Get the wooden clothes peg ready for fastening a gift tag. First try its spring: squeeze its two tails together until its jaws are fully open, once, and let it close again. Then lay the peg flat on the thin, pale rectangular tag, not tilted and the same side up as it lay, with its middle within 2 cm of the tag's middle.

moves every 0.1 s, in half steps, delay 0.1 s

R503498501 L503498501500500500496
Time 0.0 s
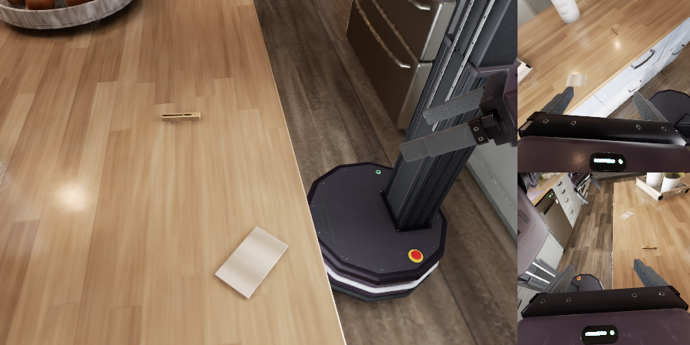C549 R502560464524556421404505474110e543534571 L547582337429567523552528581110e573474355

L492498498497496499500
L476498496494490499493
R501500502 L458498494493482500500
L440496489490474499490
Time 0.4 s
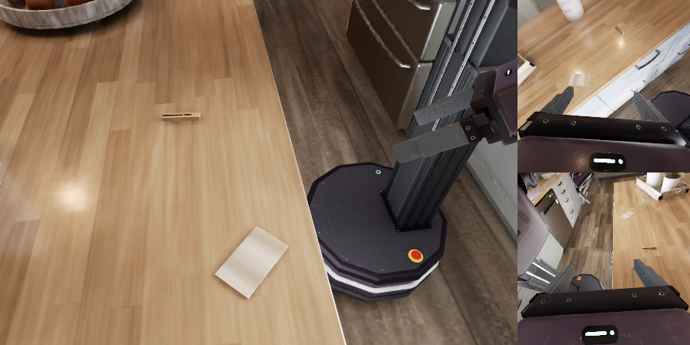C549 R502560464524556421404505474110e543534571 L543582336429568517548529583104e572473357

L428496485486470500500
L421498482484468501496e433502570
L419500481485466503500e426510574
L418502479485466507496e439512575
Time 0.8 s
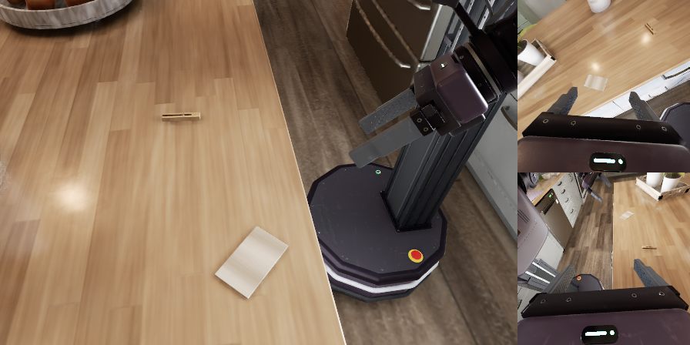C549 R502560464524556421404505474110e543534571 L526582333428569494528538588096e562471370

L417502475485466510500e446518575
L418504472484468513497e444524579
L418506470484470515500e444532572
L419510467484472520496e446538561
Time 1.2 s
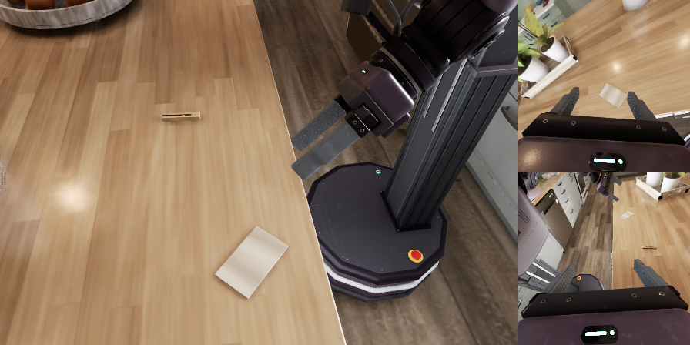C549 R502560464524556421404505474110e543534571 L508583327427561468503549587089e550475386

L419514464486474526500e452542533
L425516461488480529497e453546504
L437516458489486531500e441564498
L452520455490492533500e429590508
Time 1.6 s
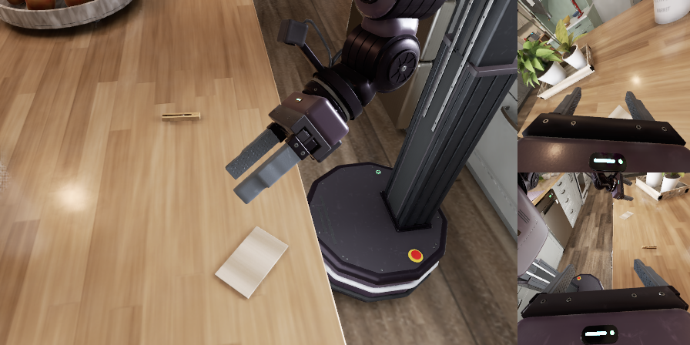C549 R502560464524556421404505474110e544534571 L490586320424543451479555581082e539484393

L461522458490502533496e429608505
L471522459492512532500e445602471
L487520454496520527497e457600456
L506516453499526520500e461618480
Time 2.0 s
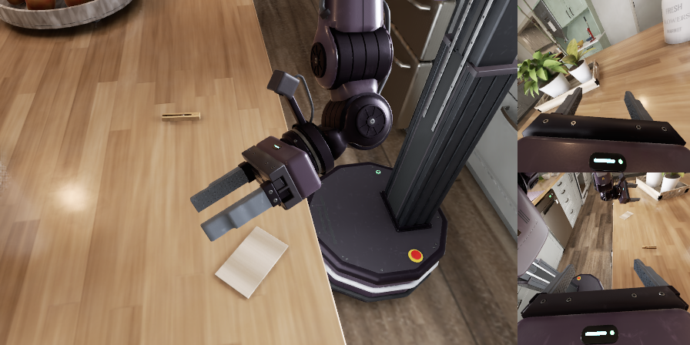C549 R502560464524556421404505474110e544534571 L481591311414521453470554579075e525505392

L517510463499532510496
L520502480502534499500
L519494492502534489497
L518488502504530481500
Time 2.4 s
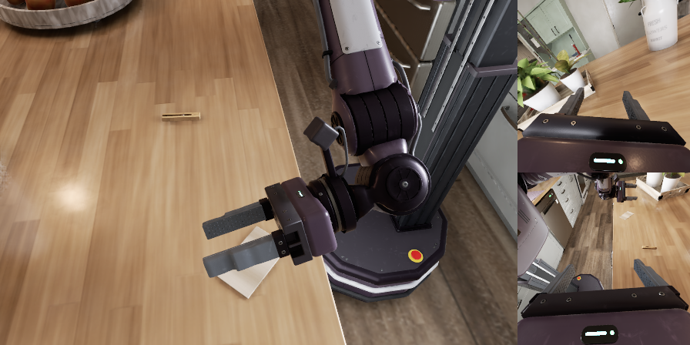C549 R502560464524556421404505474110e544534571 L485593304405518476488551585068e518534393

L518488510505524475496
L518486517503520472500
L515484524502518470497
L510484530504516469500
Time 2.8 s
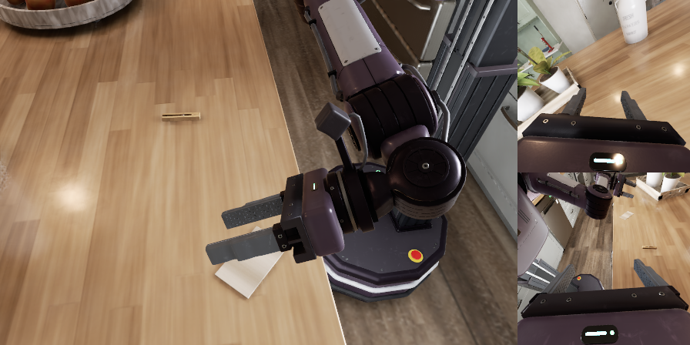C549 R502560464524556421404505474110e544534571 L488591307408539494515548587061e524563399

L507484536505512468496
L504486543504508466500
L500488552504506466497
L495490563506504465500
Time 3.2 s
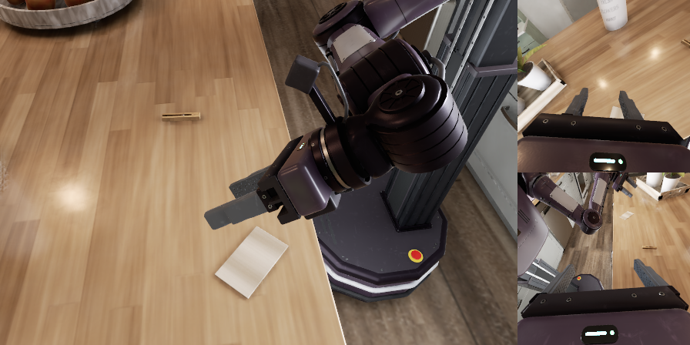C549 R502560464524556421404505474110e544534571 L489588316421562503533538586054e536584398

L493494574507500467496
L487500587508494468500
L484508596509490473497
L480514598510488479500
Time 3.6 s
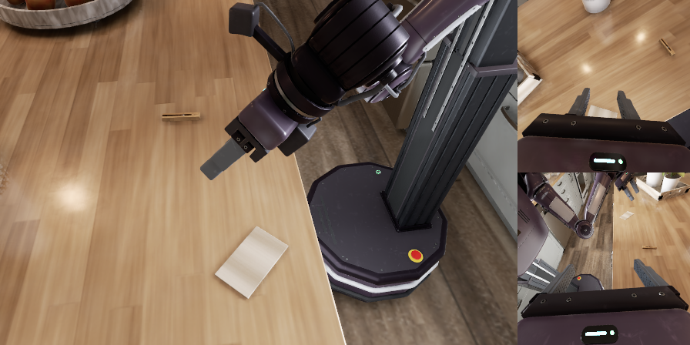C549 R502560464524556421404505474110e544534571 L486588334440580506540523589047e551598394

L478518598511484483496
L477522596511482491500
L475526595509480496497
L474530593510480501500
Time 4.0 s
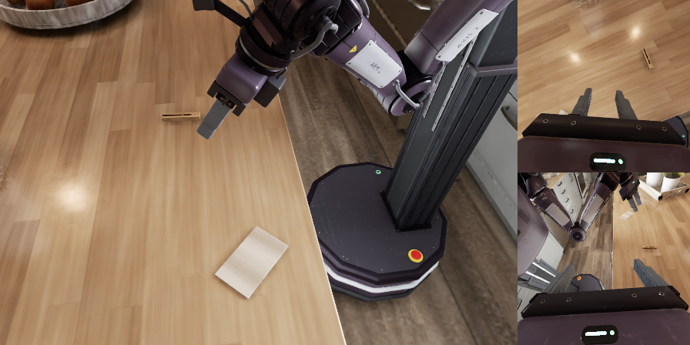C549 R502560464524556421404505474110e544534571 L481593356449586505530512595040e563604393

L473534591510478505500
L474536588510476508500
L476538585511478510500
L478536576509480511500
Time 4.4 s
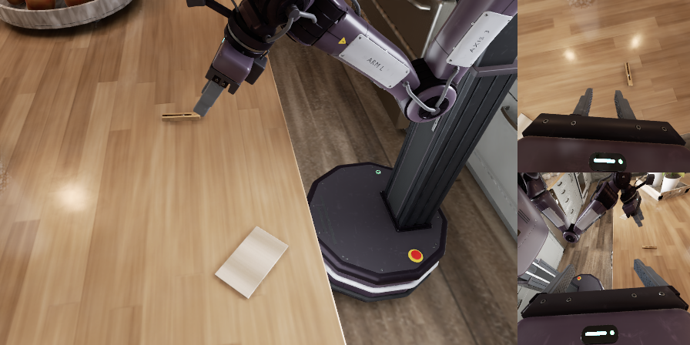C549 R502560464524556421404505474110e544534571 L475601377446584502513506599040e574608393

L480534565508480512500
L484528553505484511500
L489522543504488509500
L493516530504490507500
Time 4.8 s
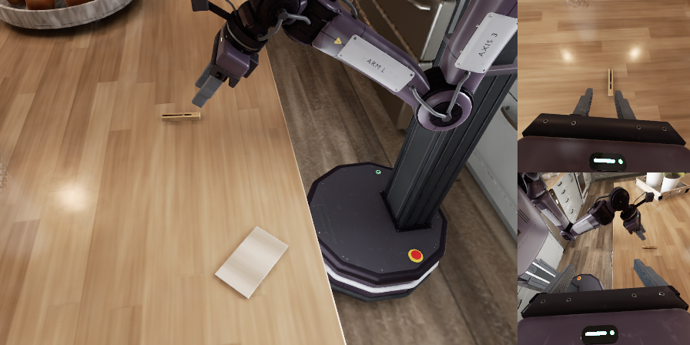C549 R502560464524556421404505474110e544534571 L470609392439579497498502600040e581610387

L496512519503494505500
hold
L503500501
hold
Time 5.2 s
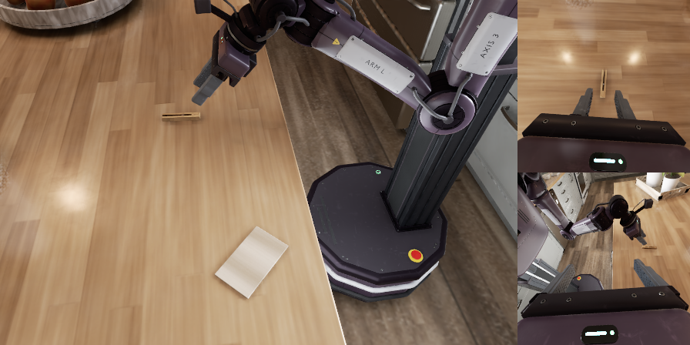C549 R502560464524556421404505474110e544534571 L469611395437578497495500600040e582610386

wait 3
L503498498
L505498497
hold
hold
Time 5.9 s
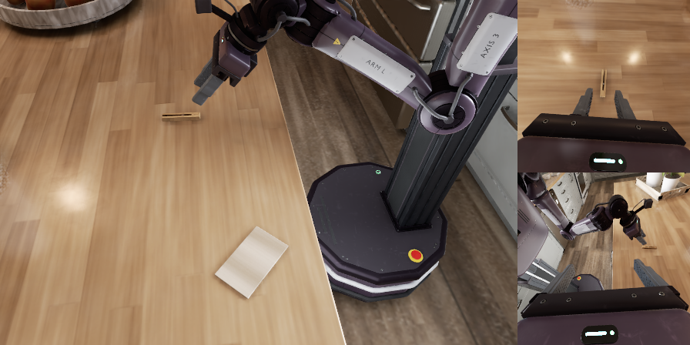C549 R502560464524556421404505474110e544534571 L470611395437578497495500600040e582610386

L502498499
Le487500506
L489502498
L473508499
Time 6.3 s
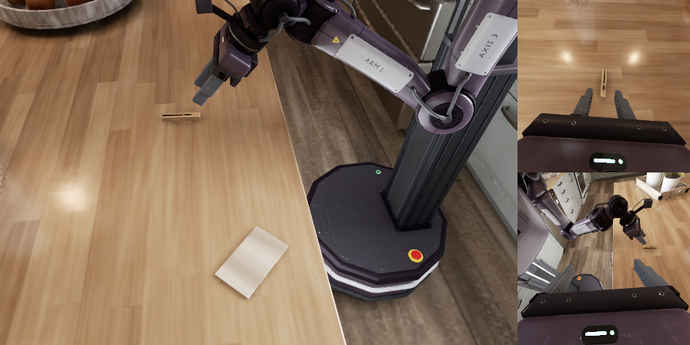C549 R502560464524556421404505474110e544534571 L470611395437578497496500600040e581610387

L457516497
L447524496
L447526496
L453528497
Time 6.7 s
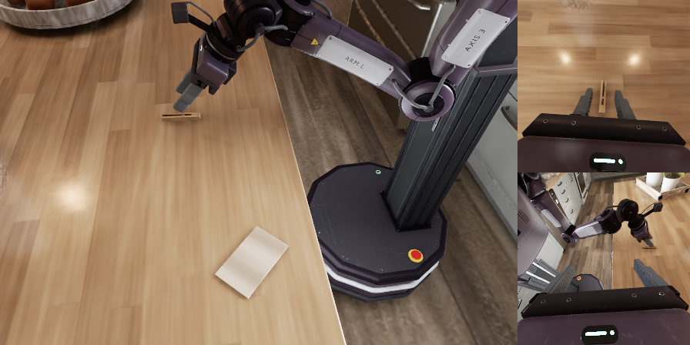C549 R502560464524556421404505474110e543534571 L459616394438578497496500600040e575609394

L463528495
L473526496
L484520498e493496507
L493514497e500500496
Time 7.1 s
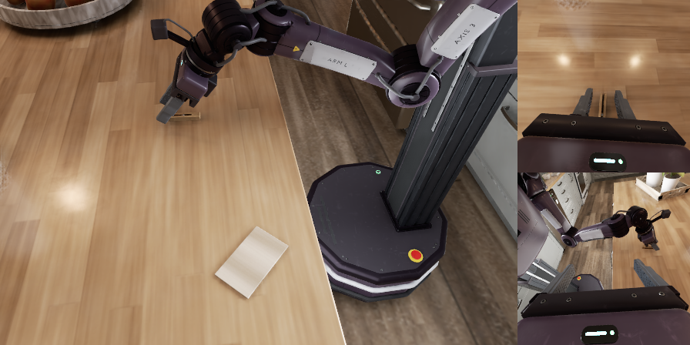C549 R502560464524556421404505474110e544534571 L451622394438578497496500600040e570607401

L498508497e501500497
hold
hold
L503500498500500500460
hold
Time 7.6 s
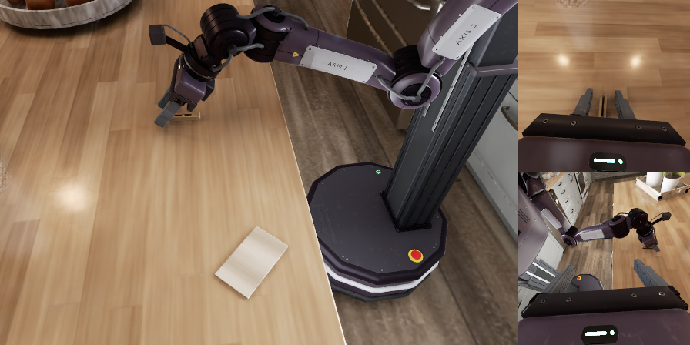C549 R502560464524556421404505474110e544534571 L450623394437578497495500600040e570607401

L503498498
hold
hold
hold
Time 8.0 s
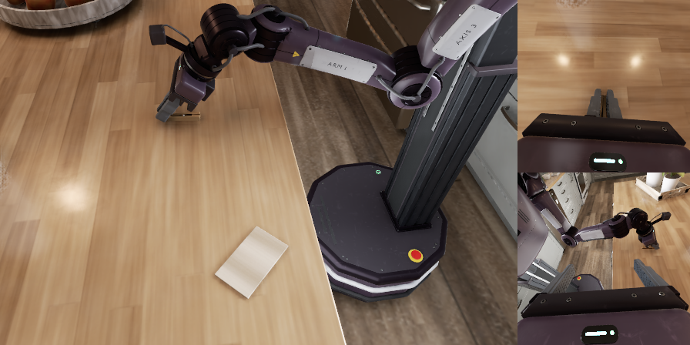C549 R502560464524556421404505474110e544534571 L450623394437578497496500600009e570607401

hold
hold
L502498499501500502523
hold
hold
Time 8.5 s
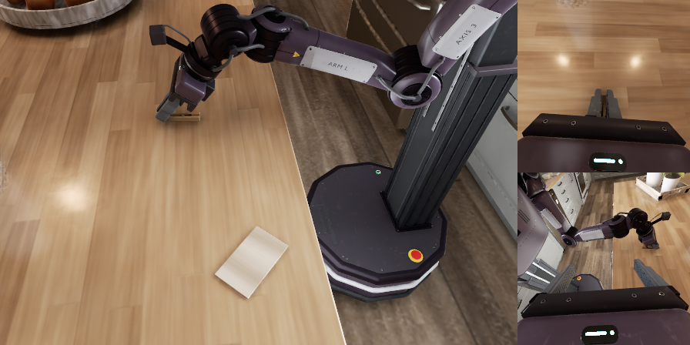C549 R502560464524556421404505474110e544534571 L450623394437578497495500600009e570607401

hold
hold
hold
L509498499
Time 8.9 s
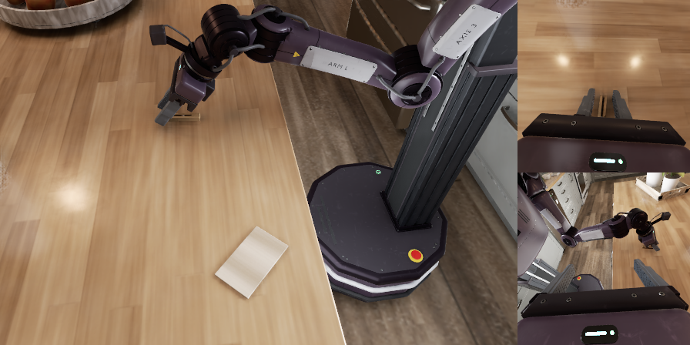C549 R502560464524556421404505474110e544534571 L450623394437578497495500600032e570607401

L522496500
L533496500e518506502
L538498499e520506506
L536500500e521506503
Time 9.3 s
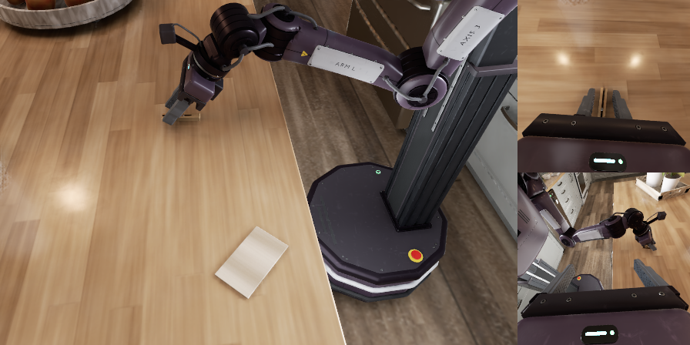C549 R502560464524556421404505474110e544534571 L455623394437578497495500600032e574608401

L529502500e518504498
L521502499e511502498
Le502500499
hold
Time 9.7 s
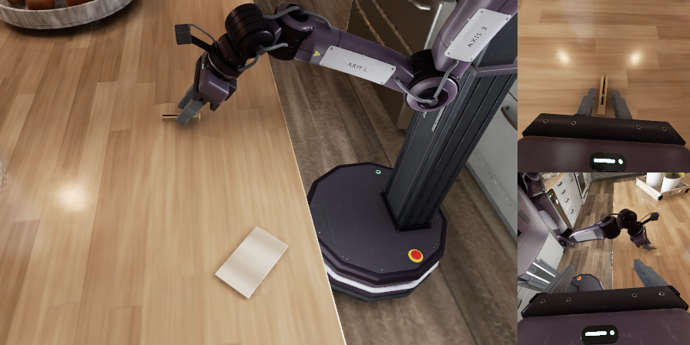C549 R502560464524556421404505474110e543534571 L460623394437578497496500600032e579609401

hold
L502500499500500500468
hold
hold
hold
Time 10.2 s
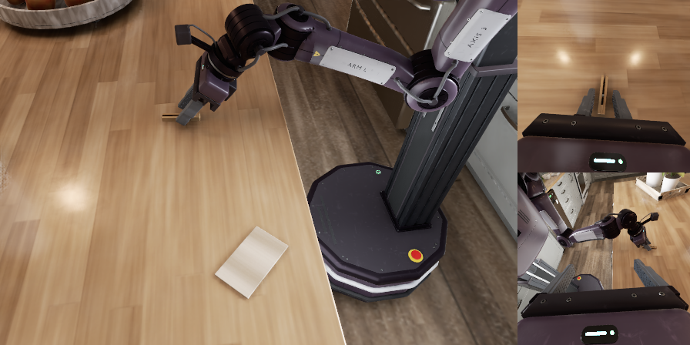C549 R502560464524556421404505474110e543534571 L460624394437578497495500600030e579609401

hold
hold
L503492498
L503480498
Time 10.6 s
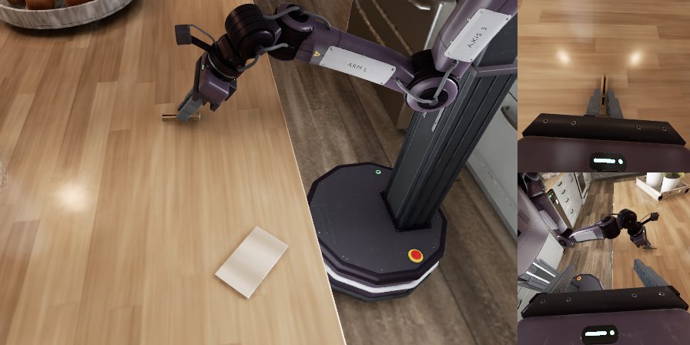C549 R502560464524556421404505474110e543534571 L460624394437578497495500600012e579609401

L502468499e480496491
L502464499e475494490
L502470499e479494485
L502484499e488496489
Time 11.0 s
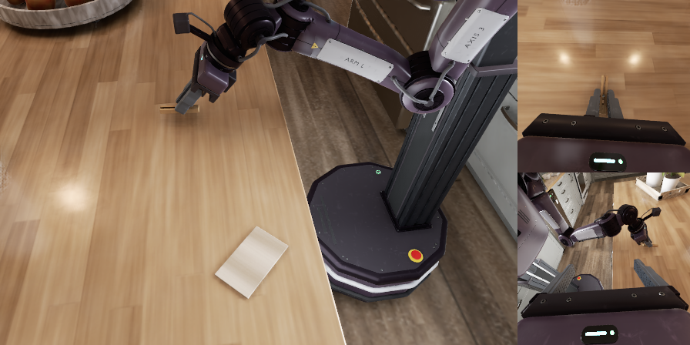C549 R502560464524556421404505474110e543534571 L460618394437578497495500600012e576609399

Le494498499
hold
hold
L510496482500494500500
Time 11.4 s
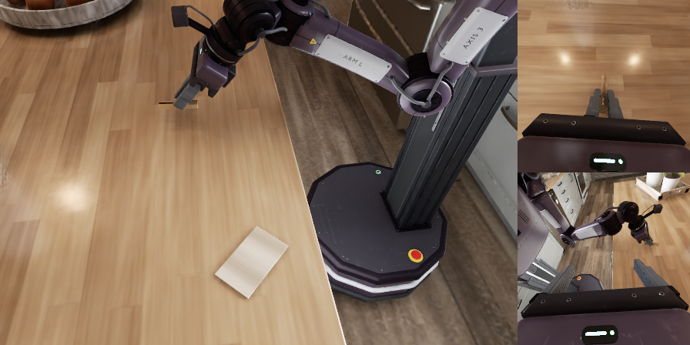C549 R502560464524556421404505474110e544534571 L460616394437578497495500600012e575609398

L518492465500490500500
L526490448500486500500
L533490433500482500500
L539490420500478500500
